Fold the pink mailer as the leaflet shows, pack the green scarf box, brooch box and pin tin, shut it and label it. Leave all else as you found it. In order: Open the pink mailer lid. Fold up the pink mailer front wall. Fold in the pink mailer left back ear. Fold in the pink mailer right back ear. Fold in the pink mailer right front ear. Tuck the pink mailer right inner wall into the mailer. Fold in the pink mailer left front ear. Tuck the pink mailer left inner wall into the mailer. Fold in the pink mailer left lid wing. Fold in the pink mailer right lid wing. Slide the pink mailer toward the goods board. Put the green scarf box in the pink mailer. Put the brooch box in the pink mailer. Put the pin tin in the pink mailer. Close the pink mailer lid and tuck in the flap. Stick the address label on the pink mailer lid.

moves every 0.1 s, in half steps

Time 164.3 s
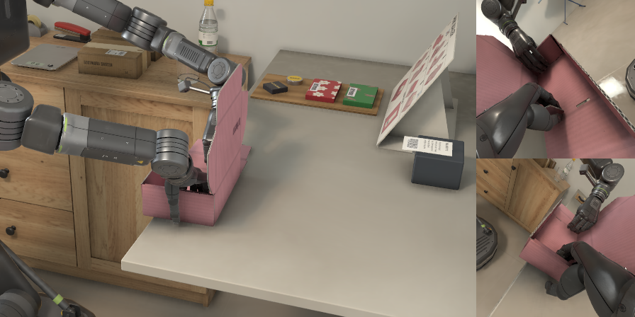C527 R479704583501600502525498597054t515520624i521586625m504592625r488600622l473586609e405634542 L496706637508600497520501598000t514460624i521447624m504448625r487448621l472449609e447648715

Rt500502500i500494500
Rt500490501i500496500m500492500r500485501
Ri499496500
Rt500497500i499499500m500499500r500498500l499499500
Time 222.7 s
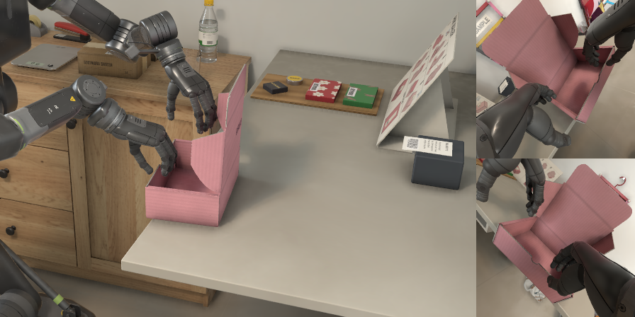C527 R465690602521598502597479507016t516532624i521562625m504564625r488565622l472567610e387645532 L478680647501600500424501565084t515503624i521404626m504404625r487404622l472403606e433661731

R497536500t499497501 L492490611501492501500
R499516499500500500500 L495490612501492501500
R499502501 L496490603500492500500
L495492588500492500500
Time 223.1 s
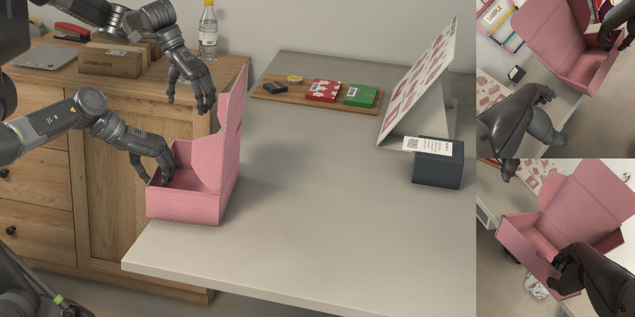C527 R464695602521598502598479507020t515529625i521564625m504565625r488564622l472567610e386648533 L477678669500600500420500560084t515503624i521404626m504404625r487404622l472403606e424654750

L495494558
L497496527
hold
hold
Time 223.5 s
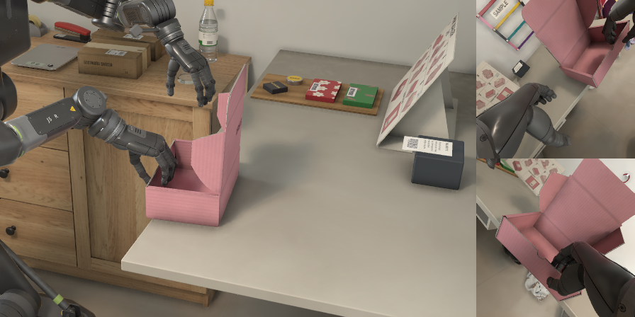C527 R464695602521598502598479507020t515529625i521564625m504565625r488564622l472567610e386648533 L477677676500600500419500558084t515503624i521404626m504404625r487404622l472403606e420650756

hold
hold
R496496498 L497498500
R495496497 L496498501
